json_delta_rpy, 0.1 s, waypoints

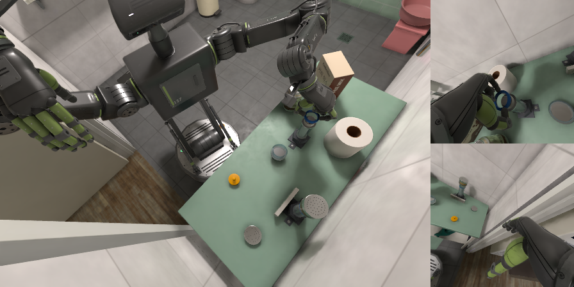R 276 -257 451, 0 0 -100, 100 0 0, 96, tips 15 -12 123, 21 106 124, 4 106 125, -13 107 122, -28 104 102. L 462 283 162, 1 -1 -100, -81 -59 0, 26, tips 16 -19 106, 16 -75 107, 6 -45 65, -10 -41 58, -22 -41 52. Camera 615 -92 743, -40 10 -91, 52 84 -14

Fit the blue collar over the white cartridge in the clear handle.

{"right": {"position": {"x": 0.0, "y": 0.5, "z": 0.1}, "rotation": {"roll": 0.0, "pitch": 0.0, "yaw": 0.1}}, "left": {"position": {"x": 1.4, "y": 0.0, "z": -9.8}, "rotation": {"roll": 0.3, "pitch": 0.4, "yaw": 0.0}, "grip": 0.11, "thumb": {"thumb_x": 0.0, "thumb_y": -3.0, "thumb_z": -0.7}, "index": {"index_x": 0.9, "index_y": 3.4, "index_z": -0.7}, "middle": {"middle_x": 0.0, "middle_y": 0.0, "middle_z": -0.1}, "ring": {"ring_x": -0.3, "ring_y": -0.2, "ring_z": -0.3}, "little": {"little_x": 0.5, "little_y": 0.0, "little_z": 0.0}}}
